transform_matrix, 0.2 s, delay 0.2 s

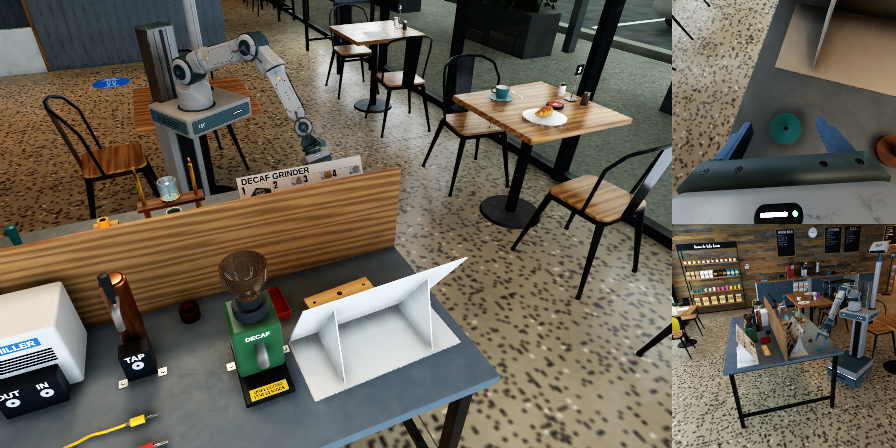R 770 33 79, 54 -9 -84, -17 -99 0, 91. Base. Camera 1736 -1105 949, -51 63 -58, 78 62 -1
matrix: 0.827 -0.166 0.537 0.770 -0.139 -0.986 -0.092 0.033 0.544 0.002 -0.839 0.079; gripper: 0.091
base: 0.000 0.000 0.000

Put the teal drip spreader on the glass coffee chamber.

matrix: 0.828 -0.158 0.539 0.773 -0.132 -0.987 -0.087 0.030 0.546 0.001 -0.838 0.049
